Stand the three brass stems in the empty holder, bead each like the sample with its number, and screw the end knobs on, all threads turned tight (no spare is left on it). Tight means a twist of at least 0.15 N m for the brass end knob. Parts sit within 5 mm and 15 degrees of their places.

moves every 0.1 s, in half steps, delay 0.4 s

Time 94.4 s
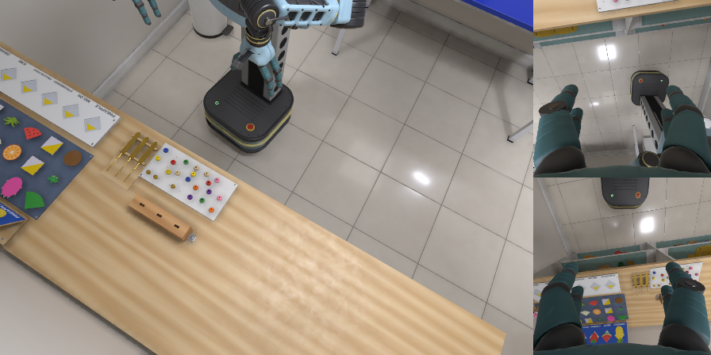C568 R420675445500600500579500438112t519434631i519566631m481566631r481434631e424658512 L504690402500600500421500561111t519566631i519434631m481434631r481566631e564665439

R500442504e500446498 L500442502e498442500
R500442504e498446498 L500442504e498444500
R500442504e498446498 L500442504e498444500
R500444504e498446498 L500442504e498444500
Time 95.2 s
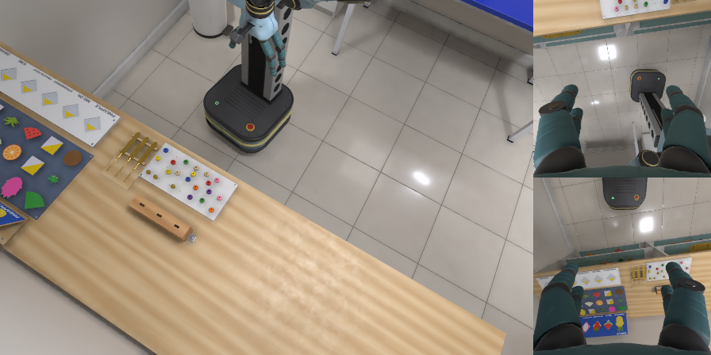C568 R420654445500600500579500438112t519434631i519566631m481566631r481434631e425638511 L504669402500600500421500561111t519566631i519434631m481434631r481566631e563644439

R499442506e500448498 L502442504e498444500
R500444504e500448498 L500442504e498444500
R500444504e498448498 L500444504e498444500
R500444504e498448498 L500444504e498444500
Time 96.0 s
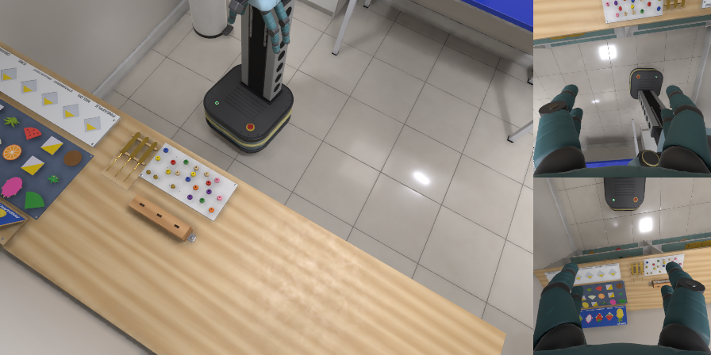C568 R420634445500600500579500438112t519434631i519566631m481566631r481434631e425616512 L504648402500600500421500561111t519566631i519434631m481434631r481566631e564622439

R499482506e496478502
L500490504
hold
hold
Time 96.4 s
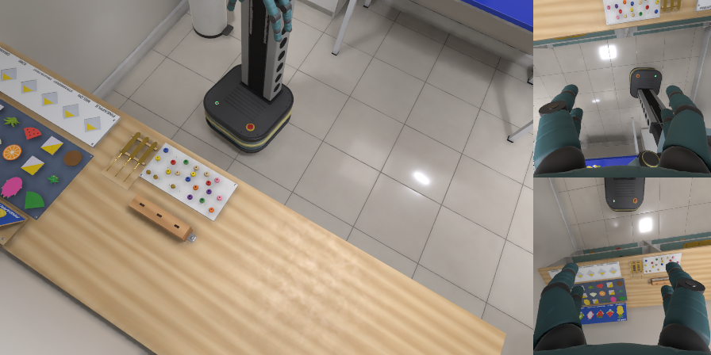C568 R420626445500600500579500438112t519434631i519566631m481566631r481434631e423607513 L504640402500600500421500561111t519566631i519434631m481434631r481566631e564614439

hold
hold
B501502500
B503506501
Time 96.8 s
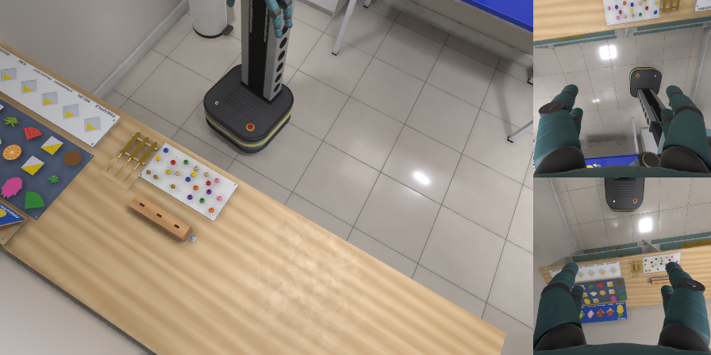C568 R420624445500600500579500438112t519434631i519566631m481566631r481434631e423606513 L504639402500600500421500561111t519566631i519434631m481434631r481566631e564613439

B507513503
B510520505
B514527506
B517533507
B519539508
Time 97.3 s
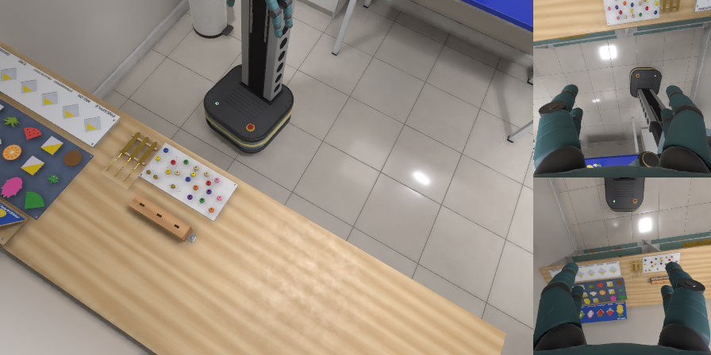C568 R420624444500600500579500439112t519434631i519566631m481566631r481434631e424606510 L504638401500600500421500561111t519566631i519434631m481434631r481566631e566613437

B521545509
B524549510
B527553511
B528556512
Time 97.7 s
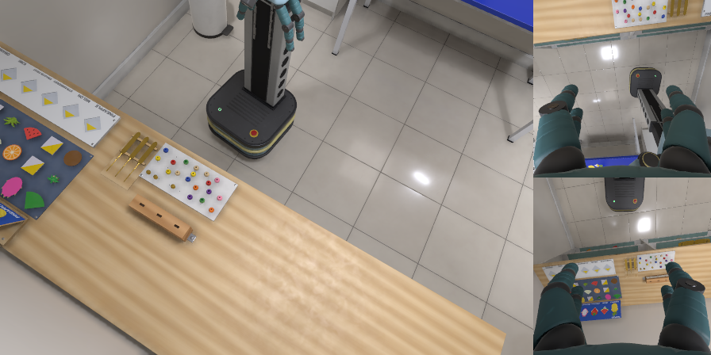C568 R426624433500600500580500440112t519434631i519566631m481566631r481434631e429606499 L511638391500600500420500560111t519566631i519434631m481434631r481566631e571613428

B529560513
B530562513
B531563513
B532564514
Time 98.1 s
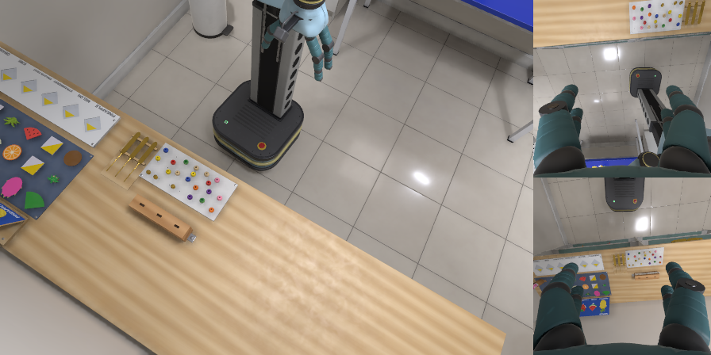C568 R440624411500600500582500442112t519434631i519566631m481566631r481434631e440606477 L525638371500600500418500558111t519566631i519434631m481434631r481566631e584613411

B532564514
B531563513
B530561513
B529559513
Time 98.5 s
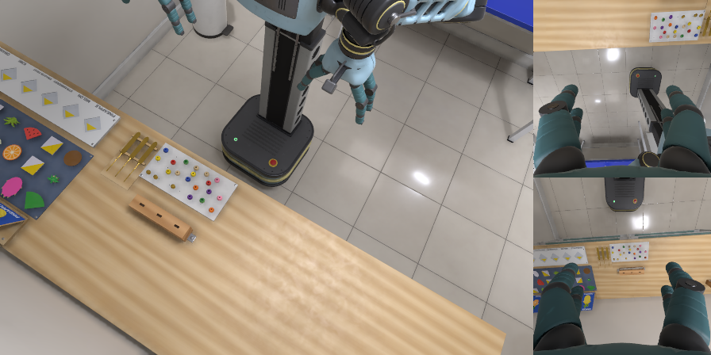C568 R460624379500600500584500446112t519434631i519566631m481566631r481434631e458606442 L547639343500600500416500554111t519566631i519434631m481434631r481566631e606613383

B528556512
B526552511
B524548510
B521543509
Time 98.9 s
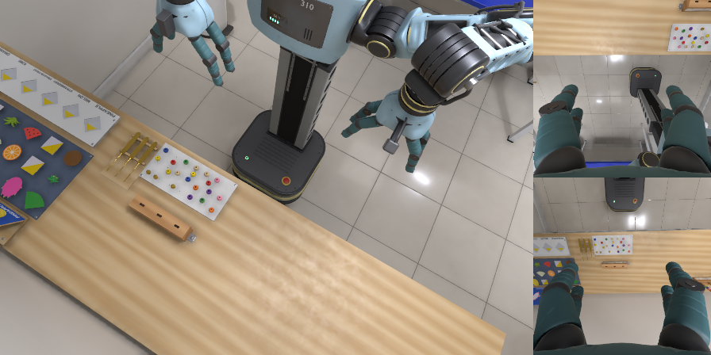C568 R476624354500600500586500449112t519434631i519566631m481566631r481434631e471606422 L565639321500600500414500551111t519566631i519434631m481434631r481566631e620613366

B518537508
B516531507
B513525505
B509519504
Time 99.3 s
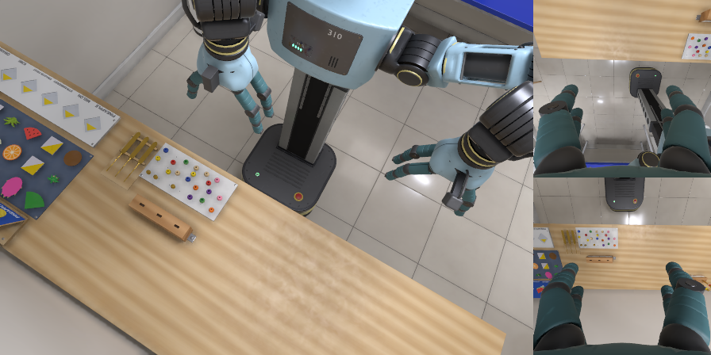C568 R495624329500600500588500452112t519434631i519566631m481566631r481434631e488606394 L585639299500600500412499548111t519566631i519434631m481434631r481566631e640613344

B506512502
B503506501
hold
hold
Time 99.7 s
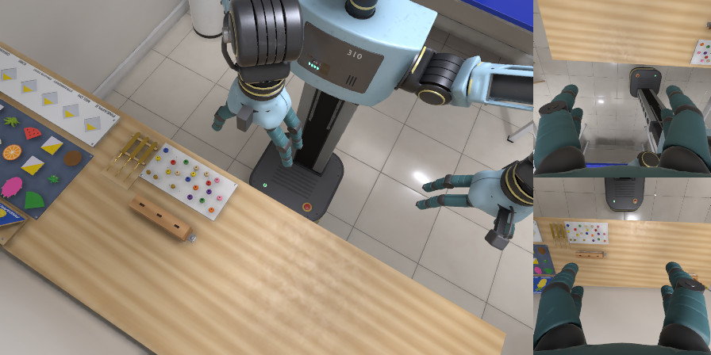C568 R505624316500600500588500453112t519434631i519566631m481566631r481434631e496606383 L595639289500600500411499546111t519566631i519434631m481434631r481566631e648613336

hold
hold
hold
hold
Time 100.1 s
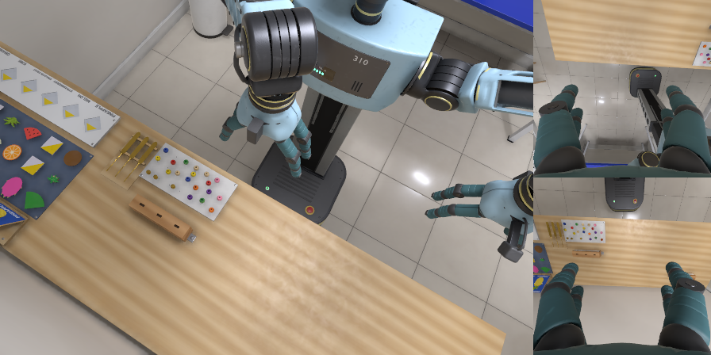C568 R506624314500600500589500454112t519434631i519566631m481566631r481434631e497606381 L597638287500600500411500546111t519566631i519434631m481434631r481566631e649613334

hold
hold
hold
R496502504500502500500
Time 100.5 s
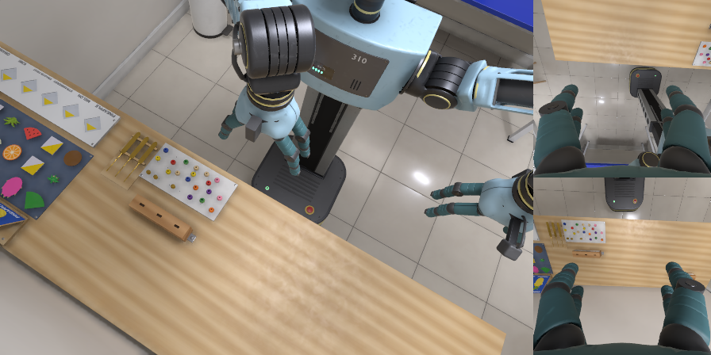C568 R506624314500600500589500454112t519434631i519566631m481566631r481434631e497606381 L597638287500600500411500546111t519566631i519434631m481434631r481566631e649613334

R492510497500506498500
R481522488498512496500e479518486
R468536480499520492500e462528482
R453548471497530488500e448540478
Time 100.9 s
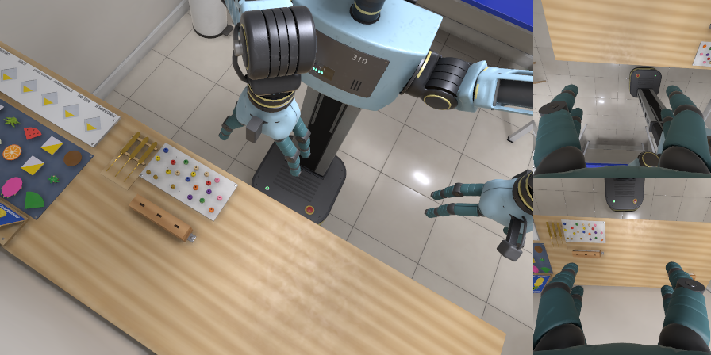C568 R506624314500600500589500454112t519434631i519566631m481566631r481434631e497606381 L597638287500600500411500546111t519566631i519434631m481434631r481566631e649613334

R438558463496540485500e438552475
R422568457492552483500e426564476
R404576456490562481500e418578481
R382584455488576477500e409592488
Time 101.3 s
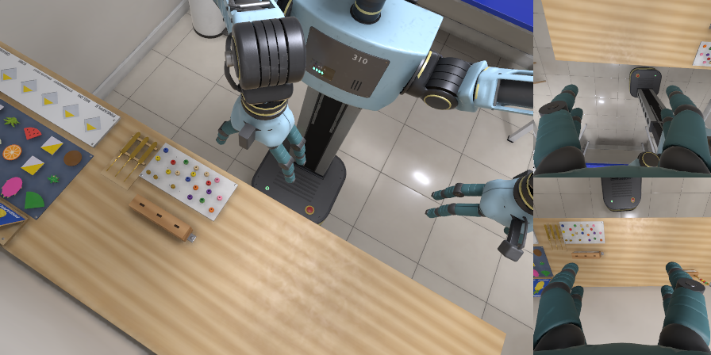C568 R503628312503600500585498447112t519434631i519566631m481566631r481434631e492610379 L597638287500600500411500546111t519566631i519434631m481434631r481566631e649613334

R354590458487588474500e406602496 L500498504
R325598467487602474500e407612506
R294608486486616476500e405620522
R269616511490626479500e412620537
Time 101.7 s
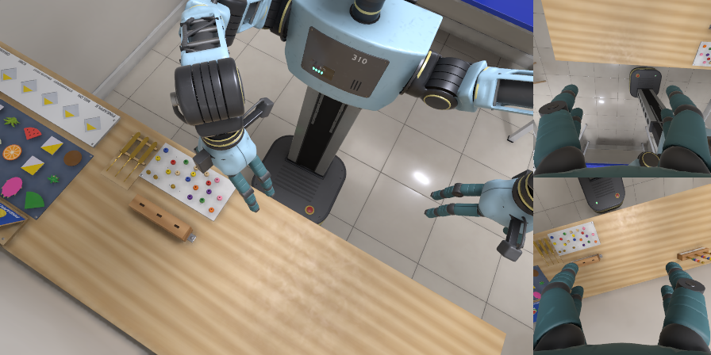C568 R490640303512599494563487423112t519434631i519566631m481566631r481434631e478622375 L597638287500600500411500546111t519566631i519434631m481434631r481566631e649613334

R250622544492634481500e416620553
R240624579496636485500e429614561 Le496496498
R242622613497634490500e438606570
R256614641501630494500e452592573
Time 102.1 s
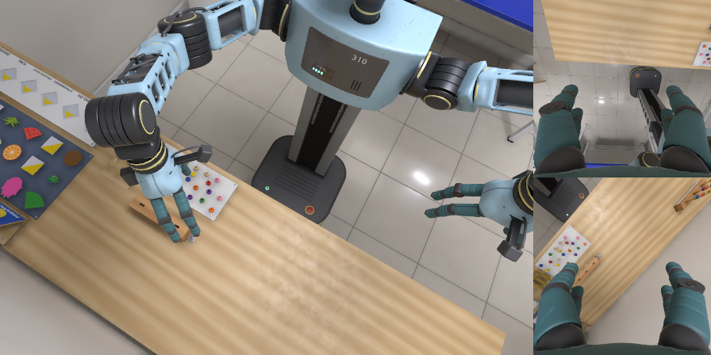C568 R460657297519595477505475403112t519434631i519566631m481566631r481434631e462642378 L597639287500600500411500546111t519566631i519434631m481434631r481566631e650613334

R282602660504620500500e462578572
R313584665506606505500e471564567
R351566655505588507500e478550558
R389546631505570507500e487536547
